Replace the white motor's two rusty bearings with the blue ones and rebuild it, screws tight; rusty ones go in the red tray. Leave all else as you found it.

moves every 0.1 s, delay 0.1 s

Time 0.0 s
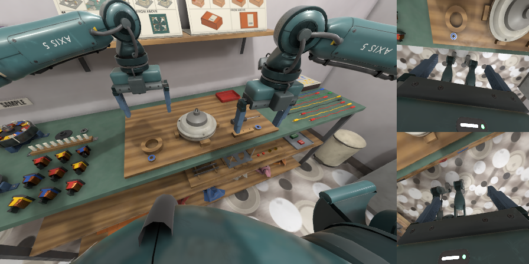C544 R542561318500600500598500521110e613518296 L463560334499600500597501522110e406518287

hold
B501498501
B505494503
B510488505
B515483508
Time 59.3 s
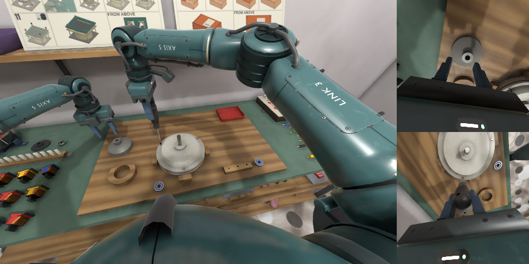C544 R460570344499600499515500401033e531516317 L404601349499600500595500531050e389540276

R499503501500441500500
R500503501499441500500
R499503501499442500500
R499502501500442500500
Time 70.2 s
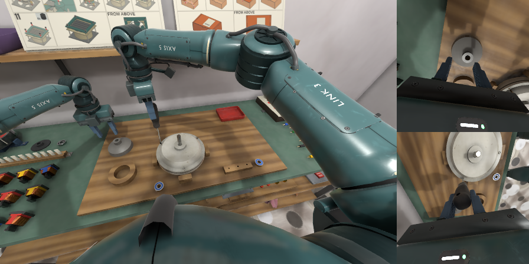C544 R460569344500600500546500411033e531518318 L404601349499600500595500531050e389540276

R499502501499441500500
R499502501500442500500
R499502500500442500500
R499502500500442500500
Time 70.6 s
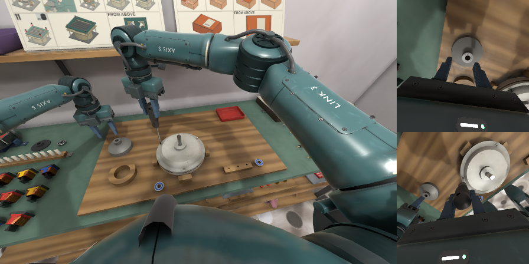C544 R460570344500600500597500477033e530519318 L404601349499600500595500531050e389540276

R499502500499446500500
R500502500499465500500
hold
R500502500500497500500
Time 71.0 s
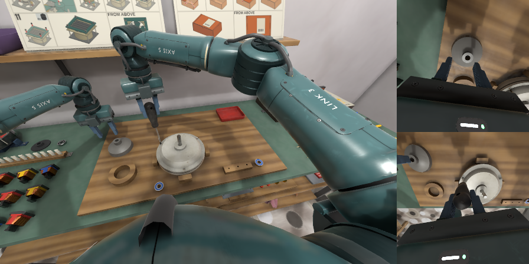C544 R459570344499600500589501546033e530521318 L404601349499600500595500531050e389540276

hold
R500501500
R500497500
R500492500500504500500
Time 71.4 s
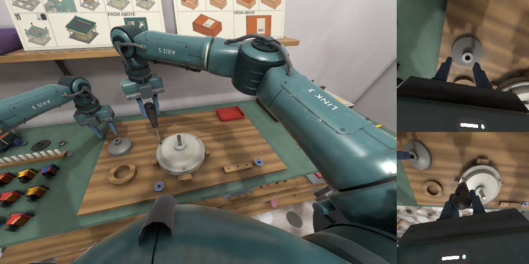C544 R459570344499600500588501548033e530521318 L404601349499600500595500531050e389540276

R501492500500524500500
R501497500500545500500
R501500500500554500500
R500499500500557500500
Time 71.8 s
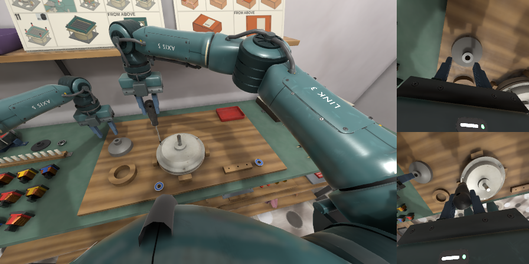C544 R460568344500600500600500505033e530519318 L404601349499600500595500531050e389540276

R501499499500558500500e500492498
R501500499500558500500
R501500499500557500500
R500499500500557500500
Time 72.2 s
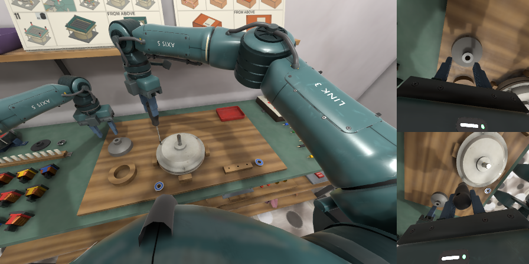C544 R460567344500600499569500428033e530517317 L404601349500600500595500531050e389540276

R500500499500558500500
R500500499500557500500
R500500499500558500500
R500499499500558500500
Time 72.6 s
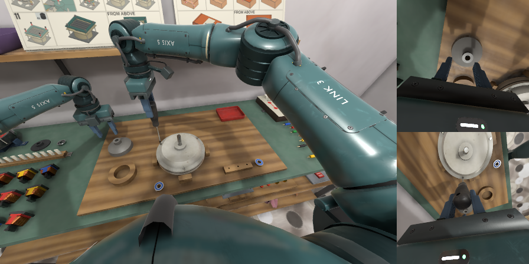C544 R460567344500600499491499400033e531515317 L404601349500600500595500531050e389540276

R499499499500557500500
R499500499500557500500e498490496
R499500500500557499500
R499499500500557499500
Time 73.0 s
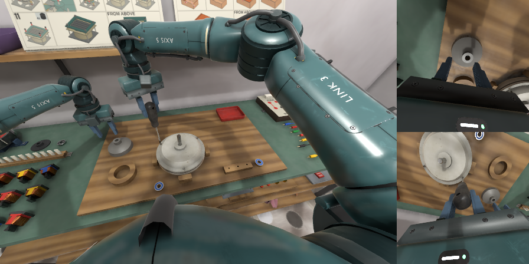C544 R460567343499600499419499442033e530512315 L404601349499600500595500531050e389540276

R499500500500557500500
R499500500500558500500
R499500500500558500500
R499500501500557499500
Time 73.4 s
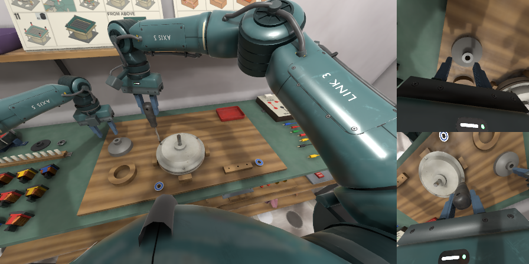C544 R459567343499600499403500524033e529509314 L404601349499600500595500531050e389540276

R499500501500557499500
R500500501500554500500
R500505500500533500500
R500509500500508500500
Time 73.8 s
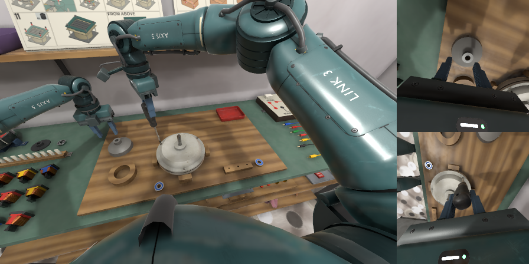C544 R459568344499600499448500586033e528507313 L404601349500600500595500531050e389540276

R500508499500478500500
R501503499500455500500
R501503499500444500500
R501502500500442500500
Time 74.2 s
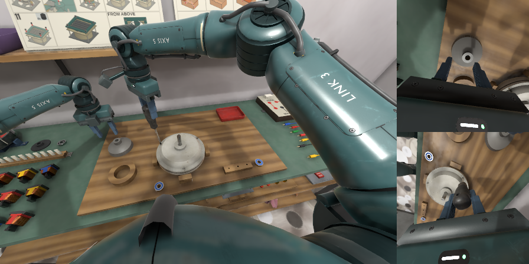C544 R459569343500600499419500559033e528509314 L404601349499600500595500531050e389540276

R501502500500442500500
R501503500500441500500
R502502501500441501500
R502502501500441501500
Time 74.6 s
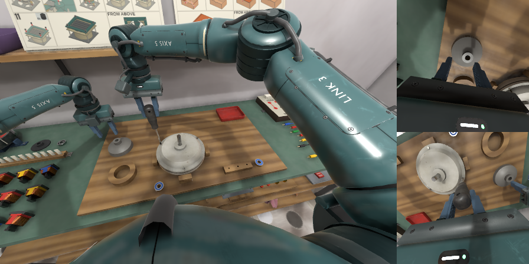C544 R459569343500600499403500478033e529512315 L404601349499600500595500531050e389540276

R501502501500442500500e502504502
R500502501500442500500
R500502501500441500500
R501502501500441501500
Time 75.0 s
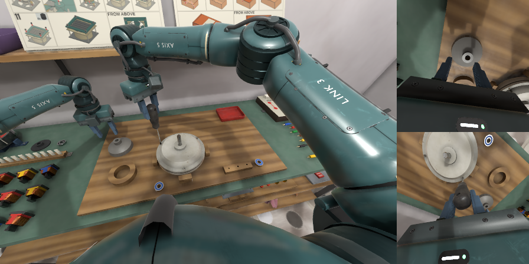C544 R460569343500600499453499412033e530514316 L404601349499600500595500531050e389540276

R501502501500442501500
R500502501500442500500
R499502501500442500500
R499502501500441500500
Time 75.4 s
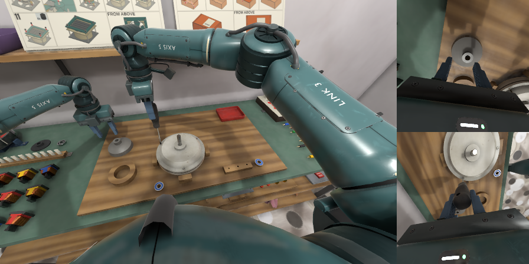C544 R460569344500600500535500407033e531517317 L404601349499600500595500531050e389540276

R499502501500441500500
R499502501499442500500
R499502501499442500500
R499502500500442500500
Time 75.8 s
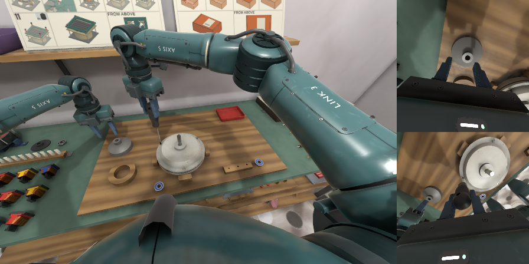C544 R460569344500600499594500466033e530519318 L404601349499600500595500531050e389540276

R499502500500441500500
R499502500500446500500
R500502500499465500500
R500502500500487500500
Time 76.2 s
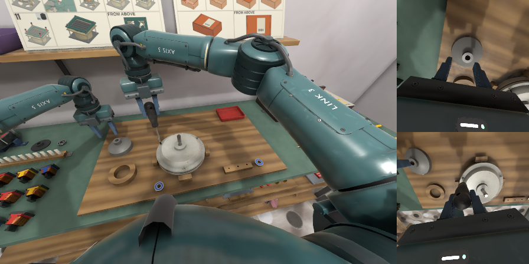C544 R459569344500600500590501543033e530521318 L404601349499600500595500531050e389540276

R500502500500497500500
hold
hold
R500497500
R500492500500503500500
